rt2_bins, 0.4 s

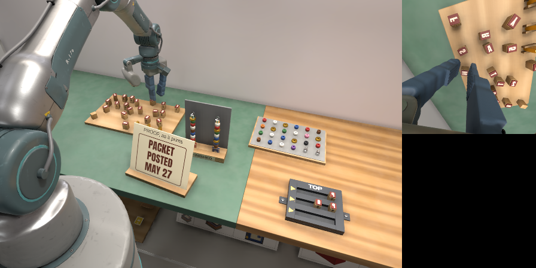R 702 -105 66, 0 0 -100, -67 74 0, 20. Base. Camera -249 -298 686, 76 0 -65, 2 -100 2

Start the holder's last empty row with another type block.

0 130 133 125 128 128 157 199 128 128 128
